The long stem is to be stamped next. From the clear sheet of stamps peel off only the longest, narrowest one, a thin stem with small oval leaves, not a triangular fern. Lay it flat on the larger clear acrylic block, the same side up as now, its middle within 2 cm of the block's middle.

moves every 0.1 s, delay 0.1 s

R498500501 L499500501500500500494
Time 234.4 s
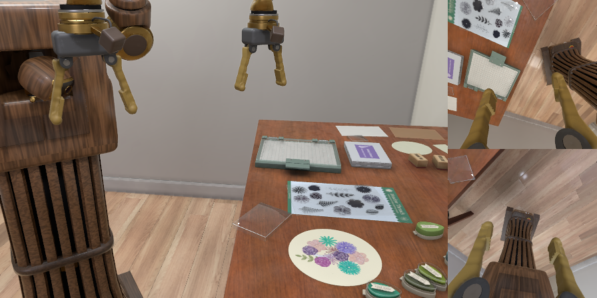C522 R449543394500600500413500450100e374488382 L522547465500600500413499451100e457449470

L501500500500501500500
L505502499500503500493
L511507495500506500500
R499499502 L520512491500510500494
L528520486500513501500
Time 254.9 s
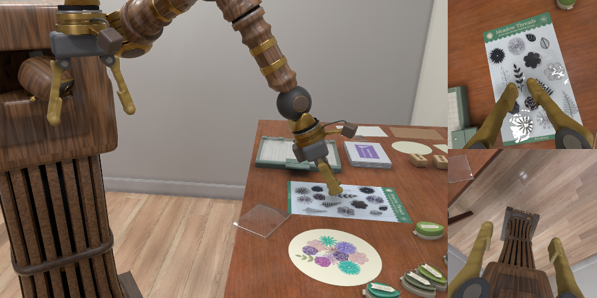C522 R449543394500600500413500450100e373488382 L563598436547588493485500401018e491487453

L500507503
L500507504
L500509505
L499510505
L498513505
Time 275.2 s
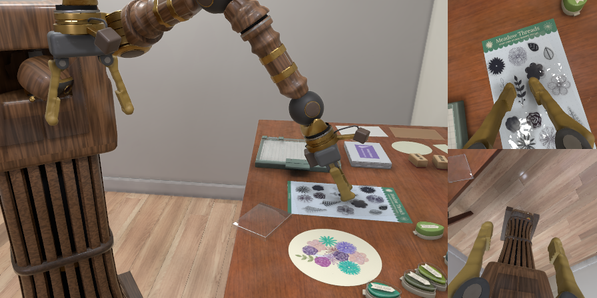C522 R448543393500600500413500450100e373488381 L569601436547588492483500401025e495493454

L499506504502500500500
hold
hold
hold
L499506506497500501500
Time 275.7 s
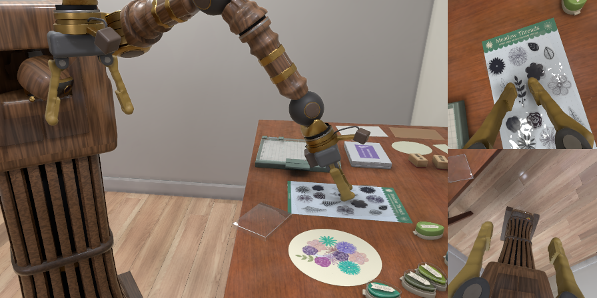C522 R448543394500600500413500450100e373488381 L569601436547588493483501401022e494493452

L499506506494500502500
L498506507491499502500
hold
hold
hold
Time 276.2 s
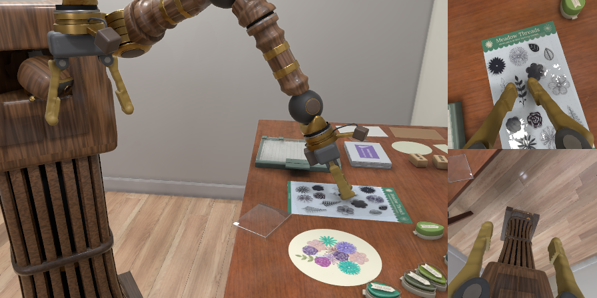C522 R448543394500600500413500450100e373488381 L569600436546588486483494402021e499490461

hold
R499500501 L499500504500500500500
hold
hold
hold
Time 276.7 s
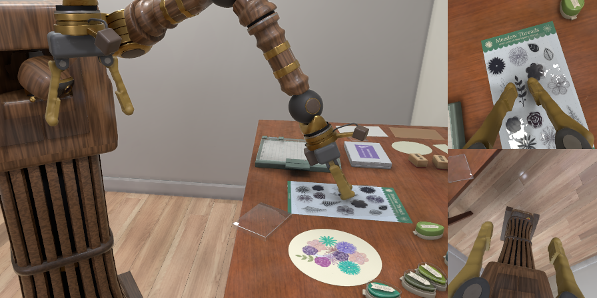C522 R448543393500600500413500450100e373488381 L569600436546588486483494402021e500490462

hold
L500502504498499501500
L500504504495499502500
L500505505493499502500
L500505504491500502500
L500505505492500502500
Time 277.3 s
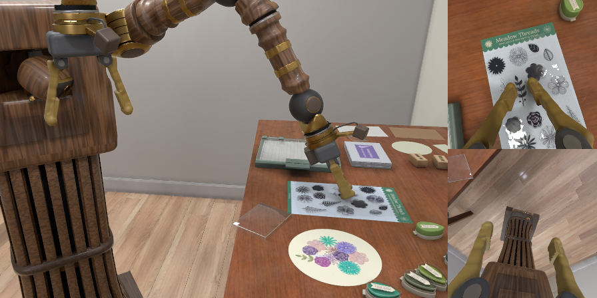C522 R448543393500600500413500450100e373488381 L569600436545588483484490402021e502490466

L500505506493500502494
L500506507
L500506507496500501489
L500506506
hold
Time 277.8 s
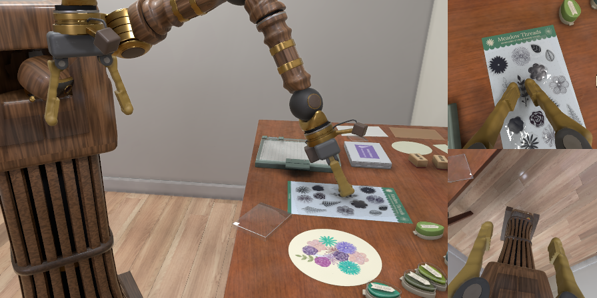C522 R448543393500600500413500450100e373488381 L570600438544587476484482403008e508489477

hold
hold
hold
L500505505
L500506505501500500492
L500506506
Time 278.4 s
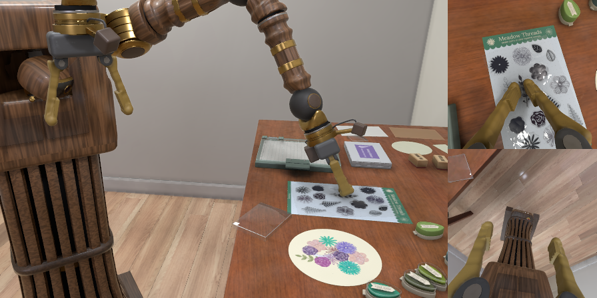C522 R448543393500600500413500450100e373488381 L570600438544586474483480403008e509490479

hold
hold
hold
hold
hold
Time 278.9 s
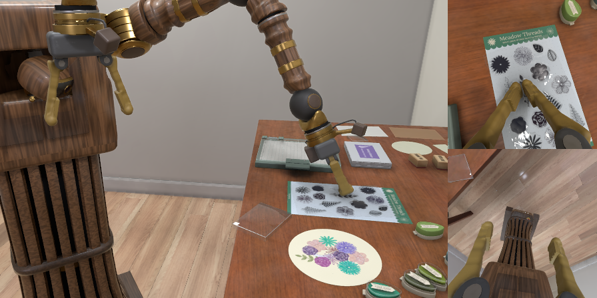C522 R448543393500600500413500450100e373488381 L570601438544586475483480403002e509490479

hold
L500505505499500501500
L500505505498500501500
hold
hold
hold
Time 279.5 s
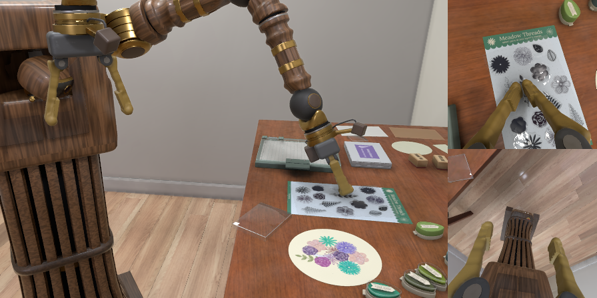C522 R448543393500600500413500450100e373488381 L570601438543586473483478404002e510490482

hold
hold
L500505505498499501500
L500505505497499501500
hold
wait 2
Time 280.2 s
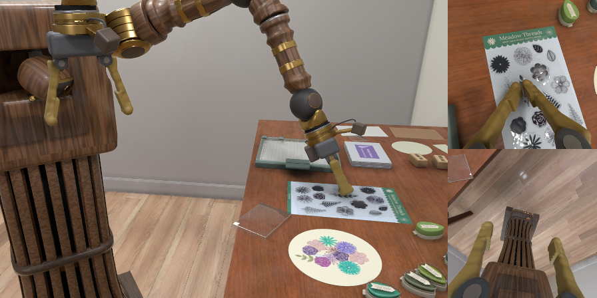C522 R448543393500600500413500450100e373488381 L570601438543586471483476404002e511491484

hold
hold
L500505505497500501500
L500504505496500501500
L500504505496500501500
hold
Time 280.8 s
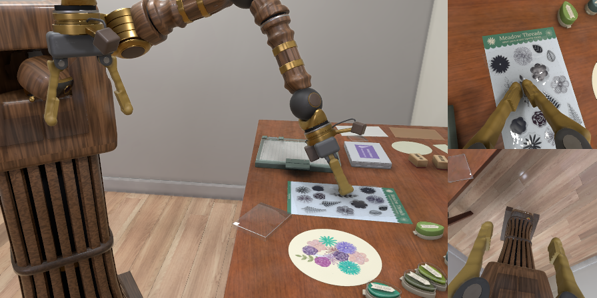C522 R448543393500600500413500450100e373488381 L570601438542585469483473405002e511491487

hold
hold
hold
L500505505497499501500
L500505505496499501500
L500504505496499501500
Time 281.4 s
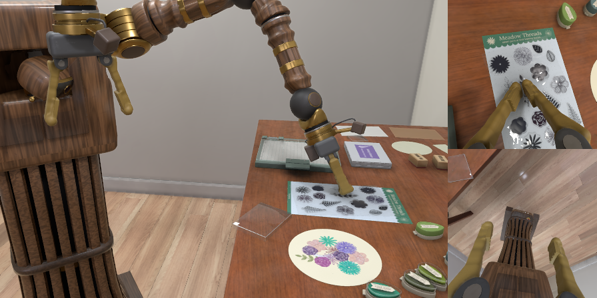C522 R448543393500600500413500450100e373488381 L570600438542585467483472406002e512492489

hold
hold
hold
hold
L500505504497500501500
L500505504495500501500
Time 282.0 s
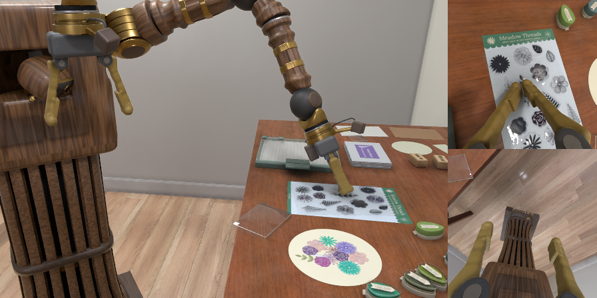C522 R448543393500600500413500450100e373488381 L570600438542584465484470406002e513493492

hold
hold
L500505504
hold
hold
L500505504497499501500
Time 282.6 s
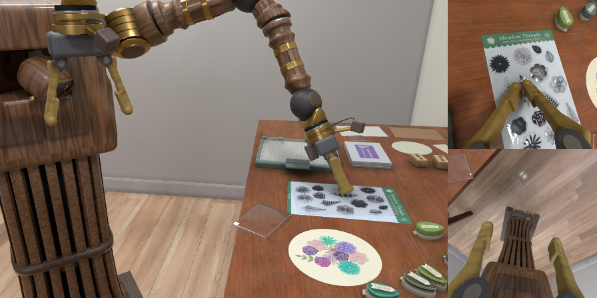C522 R448543393500600500413500450100e373488381 L570600438541583463484466407002e514494496

L500504504495499501500
hold
hold
hold
hold
